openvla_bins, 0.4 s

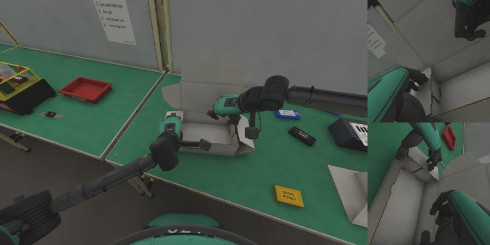R 150 -7 528, 21 40 89, -89 -29 34, 19, tips 17 23 106, 17 71 108, 6 43 74, -10 40 66, -21 39 59. L -21 42 552, 9 34 94, 6 94 -35, 91, tips 14 2 125, 20 -103 124, 3 -105 124, -13 -97 121, -27 -95 107. Base. Head 0 46. Camera 529, 0 -63 -77

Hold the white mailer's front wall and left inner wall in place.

143 124 110 111 80 144 64 127 126 128 128 132 128 128 128 128 128 128 128 128 128 128 128 128 128 128 128 128 202 128 125 127 128 129 128 128 129 127 128 128 128 128 128 128 128 128 128 128 128
